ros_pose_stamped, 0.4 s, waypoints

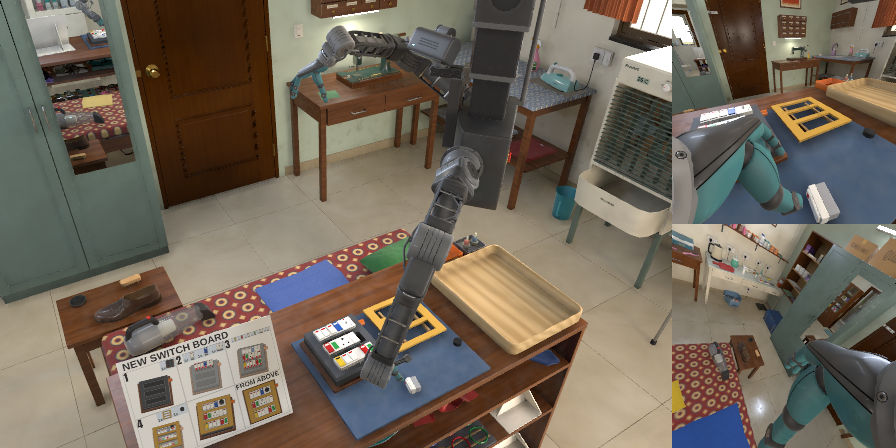R 586 39 652, 0 0 -100, 100 0 0, 96, tips 15 -12 123, 21 106 124, 4 106 125, -13 107 122. L 107 599 84, -39 -34 -86, -64 77 -2, 40, tips 15 -9 125, 15 -84 125, 6 -44 74, -10 -40 66. Base. Camera -79 1680 1380, 27 -77 -58, -94 -33 0
right_pose: {position: {x: 0.5859, y: 0.0392, z: 0.6519}, orientation: {x: -0.707, y: -0.707, z: 0.000, w: 0.001}}
right_gripper: {position: 0.0960}
right_thumb: {thumb_x: 0.0150, thumb_y: -0.0120, thumb_z: 0.1231}
right_index: {index_x: 0.0211, index_y: 0.1056, index_z: 0.1242}
right_middle: {middle_x: 0.0040, middle_y: 0.1063, middle_z: 0.1253}
right_ring: {ring_x: -0.0125, ring_y: 0.1067, ring_z: 0.1216}
left_pose: {position: {x: 0.1073, y: 0.5989, z: 0.0842}, orientation: {x: 0.327, y: -0.907, z: 0.099, w: 0.248}}
left_gripper: {position: 0.0398}
left_thumb: {thumb_x: 0.0153, thumb_y: -0.0092, thumb_z: 0.1245}
left_index: {index_x: 0.0149, index_y: -0.0842, index_z: 0.1254}
left_middle: {middle_x: 0.0063, middle_y: -0.0437, middle_z: 0.0742}
left_ring: {ring_x: -0.0098, ring_y: -0.0405, ring_z: 0.0657}
base: {forward: 0.0000, left: 0.0000, turn_left: 0.000}

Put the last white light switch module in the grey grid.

right_pose: {position: {x: 0.5863, y: 0.0389, z: 0.6522}, orientation: {x: -0.707, y: -0.707, z: 0.000, w: 0.000}}
left_pose: {position: {x: 0.0777, y: 0.6130, z: 0.0613}, orientation: {x: 0.311, y: -0.897, z: 0.106, w: 0.295}}
left_gripper: {position: 0.0402}
left_thumb: {thumb_x: 0.0153, thumb_y: -0.0093, thumb_z: 0.1246}
left_index: {index_x: 0.0156, index_y: -0.0845, index_z: 0.1254}
left_middle: {middle_x: 0.0063, middle_y: -0.0437, middle_z: 0.0744}
left_ring: {ring_x: -0.0098, ring_y: -0.0405, ring_z: 0.0658}
